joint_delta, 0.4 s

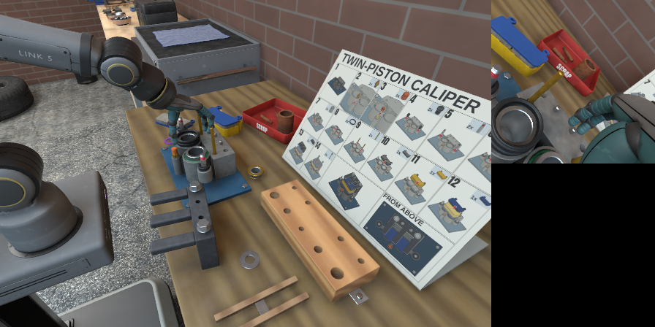R joints 0 -17 -9 127 15 36 -29, 418 -15 123, 0 0 -100, 98 18 0, 70, tips 12 -2 104, 20 80 105, 5 81 105. Torso joints 453. Base. Camera 305 -563 457, 32 72 -62, 90 -43 -3

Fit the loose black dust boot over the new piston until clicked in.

R649474774519278484999499t500500500i500500500m500500500
